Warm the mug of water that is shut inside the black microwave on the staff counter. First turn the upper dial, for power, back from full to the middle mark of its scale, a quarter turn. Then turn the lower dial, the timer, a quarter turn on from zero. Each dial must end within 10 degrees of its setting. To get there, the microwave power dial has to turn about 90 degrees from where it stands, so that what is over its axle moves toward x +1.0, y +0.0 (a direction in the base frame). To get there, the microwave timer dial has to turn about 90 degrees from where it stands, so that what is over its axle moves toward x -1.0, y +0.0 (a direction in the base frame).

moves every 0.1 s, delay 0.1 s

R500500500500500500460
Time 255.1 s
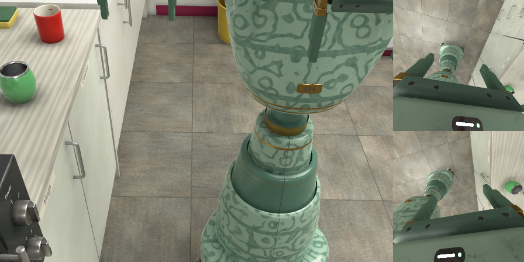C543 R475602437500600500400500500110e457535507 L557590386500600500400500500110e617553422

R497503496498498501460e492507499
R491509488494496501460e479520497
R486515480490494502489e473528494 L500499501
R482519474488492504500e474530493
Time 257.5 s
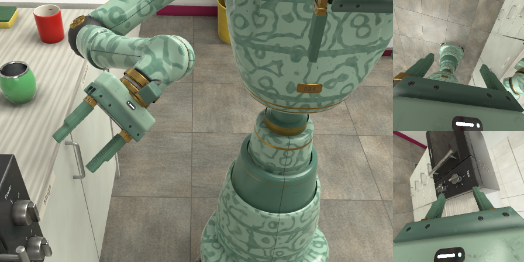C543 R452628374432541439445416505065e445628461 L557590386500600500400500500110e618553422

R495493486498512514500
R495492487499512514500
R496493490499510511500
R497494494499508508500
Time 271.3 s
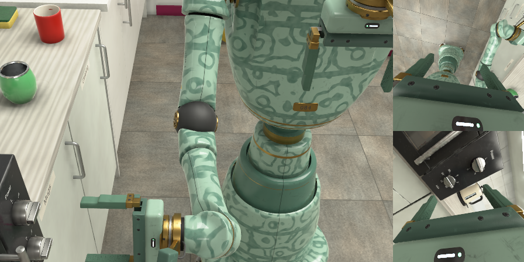C543 R453663362400500500501404528110e502662434 L557603386500600501400500500110e619565420

done
